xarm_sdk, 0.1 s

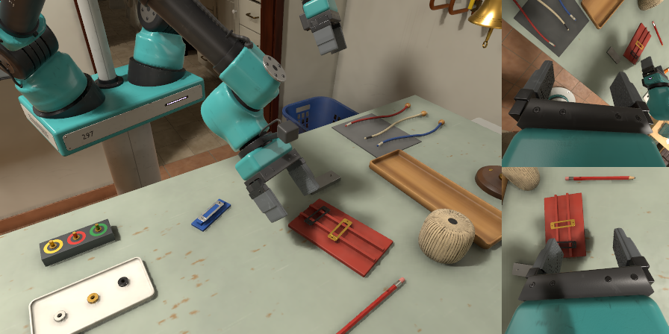R 764 -49 882, 78 3 -63, 7 -100 4, 84. L 587 286 1020, 56 -6 -83, 33 -90 29, 94. Camera 1026 -405 1289, -57 55 -61, 70 71 0
right.set_servo_cartesian([763.6, -48.5, 882.5, 176.2, -51.1, 6.8])
right.set_gripper_position(757)
left.set_servo_cartesian([587.1, 286.4, 1020.1, 161.0, -28.9, 29.5])
left.set_gripper_position(850)

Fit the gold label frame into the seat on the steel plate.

right.set_servo_cartesian([801.5, -14.4, 883.1, 178.1, -52.2, 5.1])
left.set_servo_cartesian([587.1, 286.6, 1020.0, 160.9, -28.9, 29.5])
